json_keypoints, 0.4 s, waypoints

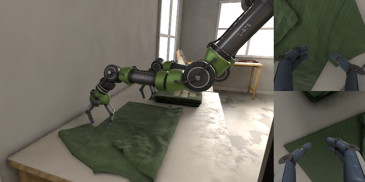R 608 -241 68, 0 0 -100, -96 29 0, 40, tips 0 -29 146, 12 27 146, -12 28 146. L 697 199 69, 0 0 -100, 96 29 0, 61, tips 0 40 145, 12 -38 147, -12 -39 146. Base. Camera 279 848 431, 34 -90 -27, -94 -35 2
{"right": {"points": [607.9, -241.2, 188.4, 636.2, -250.1, 68.3, 579.0, -232.7, 68.4], "thumb": [0.0, -29.1, 145.6], "index": [11.5, 27.4, 146.4], "middle": [-11.5, 28.0, 146.4]}, "left": {"points": [696.7, 198.9, 188.6, 735.4, 210.8, 68.5, 657.7, 187.2, 68.6], "thumb": [0.0, 39.8, 145.3], "index": [11.5, -38.4, 146.7], "middle": [-11.5, -38.5, 146.4]}, "base": [0.0, 0.0, 0.000]}

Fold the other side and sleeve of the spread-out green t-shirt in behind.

{"right": {"points": [611.6, -241.2, 185.8, 639.5, -250.1, 65.6, 582.2, -232.7, 65.9], "thumb": [0.0, -29.1, 145.5], "index": [11.5, 27.4, 146.3], "middle": [-11.5, 28.1, 146.3]}, "left": {"points": [701.1, 198.9, 185.9, 739.5, 210.9, 65.7, 661.3, 187.1, 66.1], "thumb": [0.0, 39.8, 145.2], "index": [11.5, -38.7, 146.7], "middle": [-11.5, -38.7, 146.4]}, "base": [68.5, 0.0, 0.000]}
